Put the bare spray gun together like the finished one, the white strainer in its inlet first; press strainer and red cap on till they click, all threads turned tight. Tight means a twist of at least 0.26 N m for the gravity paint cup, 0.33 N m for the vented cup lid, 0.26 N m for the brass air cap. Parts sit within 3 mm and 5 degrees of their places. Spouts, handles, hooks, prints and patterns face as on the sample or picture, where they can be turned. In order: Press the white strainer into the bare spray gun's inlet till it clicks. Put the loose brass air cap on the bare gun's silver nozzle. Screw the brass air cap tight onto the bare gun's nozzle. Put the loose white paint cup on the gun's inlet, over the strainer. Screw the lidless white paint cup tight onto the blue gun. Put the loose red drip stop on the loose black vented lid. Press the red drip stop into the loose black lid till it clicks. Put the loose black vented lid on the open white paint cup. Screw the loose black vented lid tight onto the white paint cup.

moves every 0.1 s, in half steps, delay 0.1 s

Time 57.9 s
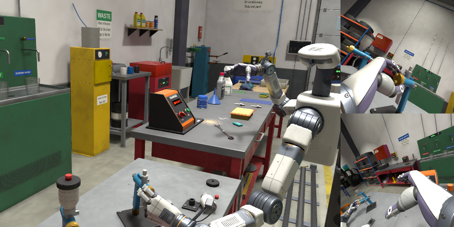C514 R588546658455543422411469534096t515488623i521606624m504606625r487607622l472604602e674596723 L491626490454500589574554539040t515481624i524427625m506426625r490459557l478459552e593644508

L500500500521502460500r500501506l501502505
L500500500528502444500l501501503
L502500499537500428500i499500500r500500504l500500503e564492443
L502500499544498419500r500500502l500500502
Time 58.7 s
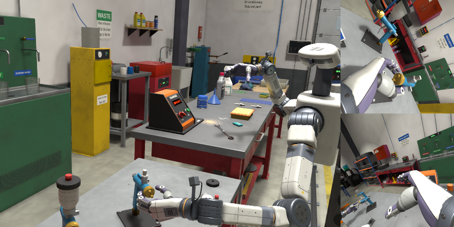C514 R588546658455543422411469534096t515488623i521606624m504606625r487607622l472604602e675596723 L492626490454500589580455541045t515483624i523423625m506423625r490460566l478460558e609633484

L500500500546500409500
L499500498546500409500l500501501
L497500499548500409500
L498500501546500414500t500492500i500508500m500508500e428410485
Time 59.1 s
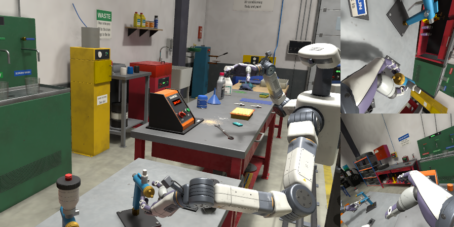C514 R588546658455543422411469534096t515488623i521606624m504606625r487607622l472604602e675596723 L492626490454500589540411521045t515483624i523423625m506423625r490460566l479461559e603619477

L498498501538500425500t500497500i500501500m500502500
L499498498530500444500t499500500i500501500m500501500
L501498497520500462500t500497500i500504500m500505500
L502500499510500481500i500504500m500505500
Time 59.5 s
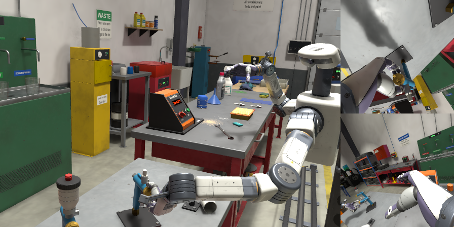C514 R588546658455543422411469534096t515488623i521606624m504606625r487607622l472604602e675596723 L491626490454500589485401492039t515480624i523426625m506426625r490460566l479461560e587602476

L500500500500500500500t500496500i500505500m500505500
L499500503491502516500t500496500i500505500m500504500
L499500503481502535500t500496500i501500500m500501500
L499500503473500553500t500498499i500501499m500502499
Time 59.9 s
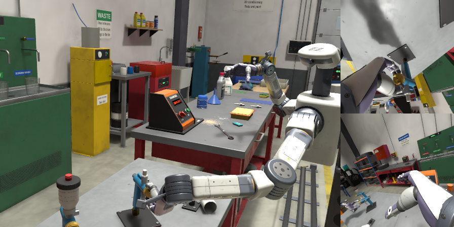C514 R588546658455543422411469534096t515488623i521606624m504606625r487607622l472604602e674596723 L491626490454500589488401494030t515476624i524431626m506432626r490460566l479461560e590604475

L500500500463500572500t500490498i499505499m500505498r500500498l500499498
L502500499455498584500t501483496i499509498m500509497r500500497l501500497
L502500499451498590500t500484496l501500497
L500500500454498591500t500483495i499508498m500509497r500500497l501499497e559588535
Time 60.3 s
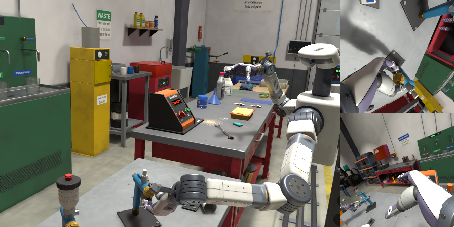C514 R588546658455543422411469534096t515488623i521606624m504606625r487607622l472604602e675596723 L491626490454500589538410520028t516474624i524432625m506432625r490460564l479461558e604620476

L499500498454500591500t500481494i498509497m500510496r500500497l501500497
L499500498453500589500r500500497l500500498
L500500500455500588500r500500497l500500498
L502500499457500587500i499509498r500500497l500500498
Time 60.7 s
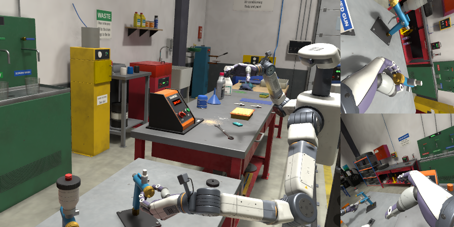C514 R588546658455543422411469534096t515488623i521606624m504606625r487607622l472604602e675596723 L491626490454501589582461542027t516474624i523432625m506432625r491460560l479461555e609637489

L501500497457500587500
L499500498456500586500r500499498l500499498
L500500500462500575500
L500500500471500563500t500486496i499507498m500508497
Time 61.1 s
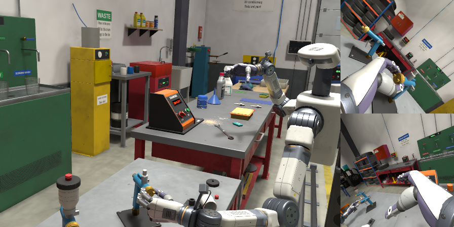C514 R588546658455543422411469534096t515488623i521606624m504606625r487607622l472604602e675596723 L491626490454501589586527544027t516474624i524432625m506432625r491460558l479460552e599645504

L499500498479500545500t500495499i500502499m500503499r500501500l500501501
L501500497487502527500t500501500i500499500m500499500r500501501l500501501
L502498499494502513500t499503500i500497500m500497500
Lt499505500i500495500m500495500
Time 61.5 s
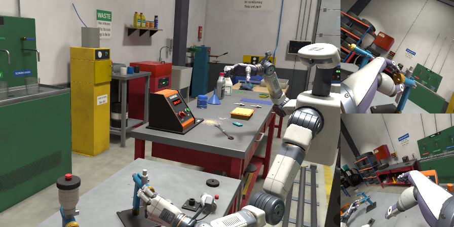C514 R588546658455543422411469534096t515488623i521606624m504606625r487607622l472604602e675596723 L491626490453500588575554539029t517475624i524431625m506432625r491460558l478460552e594643507

L500498500t499508500i500492500m500491500r500500503l501501502
Lt499506500i500494500m500493500r500500504l501501505
Lm500497500
Lr499499504
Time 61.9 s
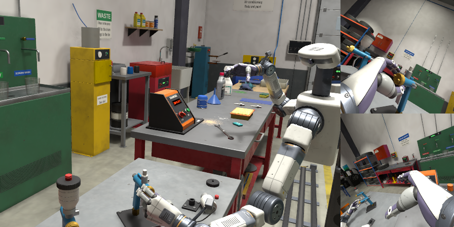C514 R588546658455543422411469534096t515488623i521606624m504606625r487607622l472604602e675596723 L491626490454500589574555539044t515482624i524424625m506423625r491461561l479461555e593643507

Lr499499504l500500502
L500500500503500492500
L500500500508500482500l500500501
L501500502519500465500l500499501
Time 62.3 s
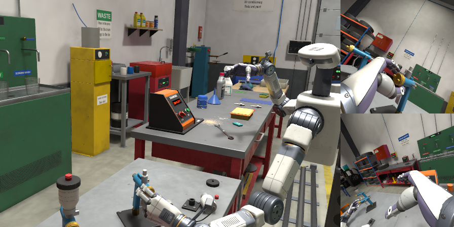C514 R588546658455543422411469534096t515488623i521606624m504606625r487607622l472604602e675596723 L491626490454500589575554539046t515483624i524423625m506423625r490460565l479462559e593643507

L500500500527500449500
L500500500536500432500
L502498499543500421500
L502498499547500416500e555454410
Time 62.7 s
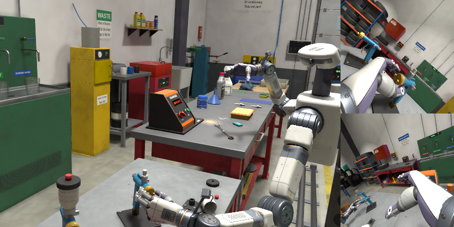C514 R588546658455543422411469534096t515488623i521606624m504606625r487607622l472604602e675596723 L491626490454500589587519545046t515483624i524423625m506423625r490460566l479461559e602644502

L500498500546500414500
L497500499547500411500
L497500499549500406500
L499500498551500403500
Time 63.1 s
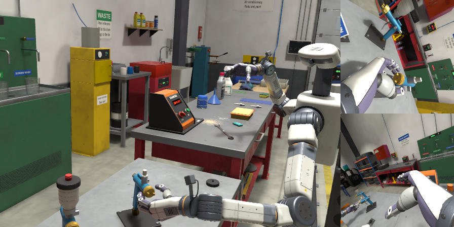C514 R588546658455543422411469534096t515488623i521606624m504606625r487607622l472604602e675596723 L492626490454500589578452540046t515483624i524423625m506423625r490460566l479461559e610633484

L500500500549500406500
L498500501549500406500
L498500501551500403500t500499500i500501500m500501500
L497498499543500417500t500488500i500511500m500511500
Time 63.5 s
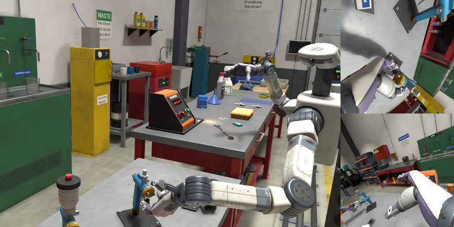C514 R588546658455543422411469534096t515488623i521606624m504606625r487607622l472604602e675596723 L491626490454500589527405514046t515483624i524423625m506423625r490460566l479461559e600614475

L499498498531500441500m500511500
L501498497523500455500t500497500i499501500m500502500
L502498499517500466500t501492498i499501499m500502498r500500498l500500498
L500498500512500476500t502483496i499505499m500506497r500500497
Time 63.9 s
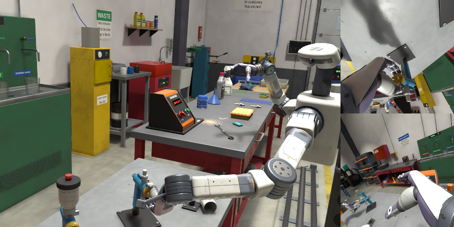C514 R588546658455543422411469534096t515488623i521606624m504606625r487607622l472604602e675596723 L491626490454500589476404487032t514477624i524430625m506430626r490460566l479461559e583599478

Lt502481495i499509498m500509497l501500497
L500502500498502505500t502481495i499510498m499511497r500500497
L501504502487502522500t503481495i499511498r500500497l501499498
L501502502481500535500i499510498l501499498e550528474
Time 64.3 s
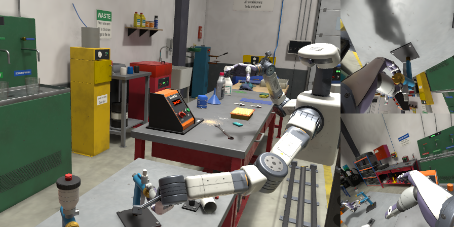C514 R588546658455543422411469534096t515488623i521606624m504606625r487607622l472604602e675596723 L491625490454500589473405486028t514474624i524431625m506431625r490460562l479461556e584599477

L501502502476500548500t502480494m500509497r500500497l500500498
L498502501468500566500l500500498
L498500501458500580500
L499500498453498589500r500499497l500499498
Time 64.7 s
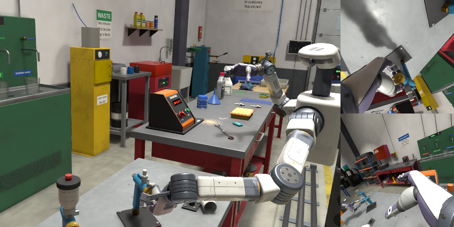C514 R588546658455543422411469534096t515488623i521606624m504606625r487607622l472604602e675596723 L491626490455500589504400501028t516474624i524432625m506433625r490460559l479460554e593607474

L498500501453498589500
L498500501454498591500
L500500500453500589500t500480494r500499499l500499499
L500500500453500589500
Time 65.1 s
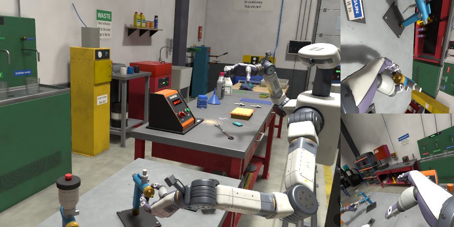C514 R588546658455543422411469534096t515488623i521606624m504606625r487607622l472604602e675596723 L492626490454500589560426531027t515474624i524431625m506432625r490459557l478459552e607625479

L498500501455500588500
L498500501457498587500r500499499
L500500500457498583500
L500500500462500573500
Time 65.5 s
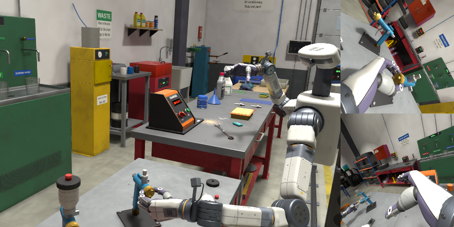C514 R588546658455543422411469534096t515488623i521606624m504606625r487607622l472604602e675596723 L491626490454500589589495546028t514474624i524432625m506432625r490458556l478458551e605643498

L498500501467500560500t501486496i499506498m500506498
L500500500477500541500t500496499i500502499m500502499
L500500500488500524500t500501500i500498500m500499500
L500500500494500511500t500503500i500496500m500496500
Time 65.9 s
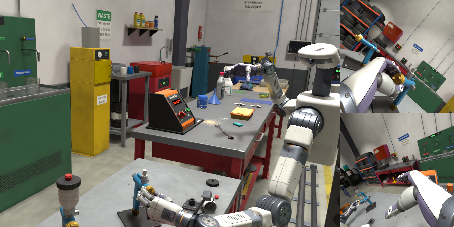C514 R588546658455543422411469534096t515488623i521606624m504606625r487607622l472604602e675596723 L491626490454500589582537543029t514475624i524431625m506432625r490457556l478458551e598645506

L500498500499500503500t500505500i500495500m500494500r500500501
L500500500503500492500t500507500i500494500m500492500r500501502l500500503
L500500500508502482500m500495500r500502506l501502505
L500500500517502468500r500501504l500501503
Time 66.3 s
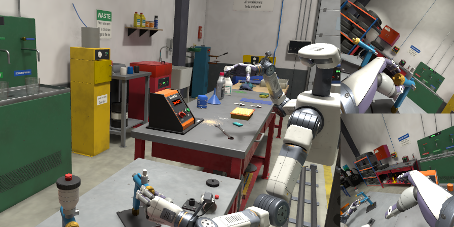C514 R588546658455543422411469534096t515488623i521606624m504606625r487607622l472604602e675596723 L491626490454500589582538543040t514480624i524426625m506426625r490458557l478458552e598645506

L500500500526500451500t501501500l501502505
L500500500536500432500r500502503
L502498499541500422500r500502503e552456413
L502498499545500416500r500501503l500500502
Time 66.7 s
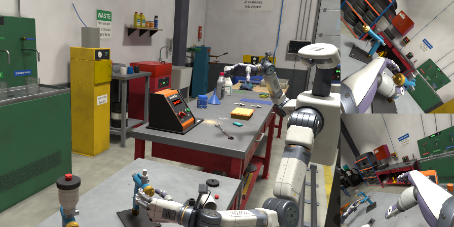C514 R588546658455543422411469534096t515488623i521606624m504606625r487607622l472604602e675596723 L491626490454500589589494546045t515483624i524424625m506423625r490460562l479461558e608641493

L500500500547500411500
L498500501547500411500r500499501
L498500501547500411500r500499501
L497500499547500411500r500499501
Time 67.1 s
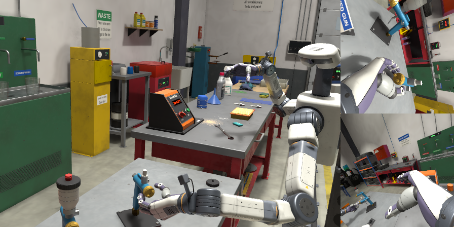C514 R588546658455543422411469534096t515488623i521606624m504606625r487607622l472604602e675596723 L491626490454500589565432533045t515483624i524424625m506423625r490460565l478461560e607624478

L499498498547500411500r500500501
L498500501547500411500
L498500501544500414500t500494500i500505500m501505500
L499498498535500431500t500498500i500500501m501500500
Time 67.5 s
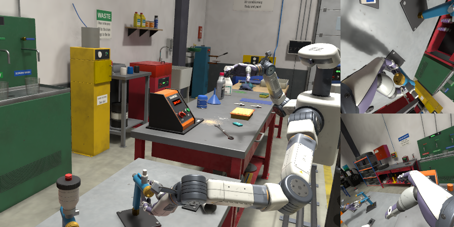C514 R588546658455543422411469534096t515488623i521606624m504606625r487607622l472604602e675596723 L491626491454499589509400504045t515483624i524424625m506424625r491460566l479461560e593607475

L501498497526500449500t500491499i500503500m500504499r499500499l500500499
L502498499519500461500t500496500i500505500m500505500r499500500l501500500
L500498500514502471500m500504501
L500500500510502481500t500498501i500505500m500504501r500500501
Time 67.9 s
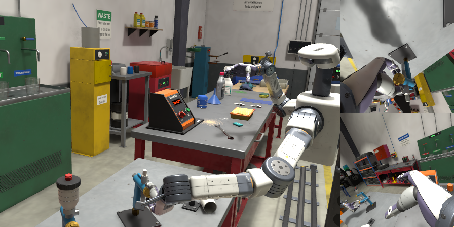C514 R588546658455543422411469534096t515488623i521606624m504606625r487607622l472604602e675596723 L491625490454500589476404487034t515477624i524428625m506428625r490460565l479461559e584600477

L499500503505500492500t500497500i500499500m500499500
L501500502501500497500i500499500
Lt500496499i500503499m500504499
Lt501488497i499508498m500508498r500499498l500500498
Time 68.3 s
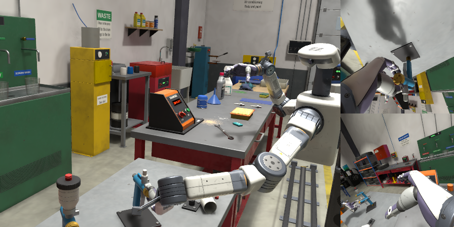C514 R588546658455543422411469534096t515488623i521606624m504606625r487607622l472604602e674596723 L491625490454500589468407483031t515475624i524429625m506428625r490460566l479461560e580598480

Lt501484496i499510498m499510497r500500497l500500497
Lt501486497i499508499m500507498
L500500500499500503500t501485496m500507498r500500497l501500497
L500500500495500508500r500500497
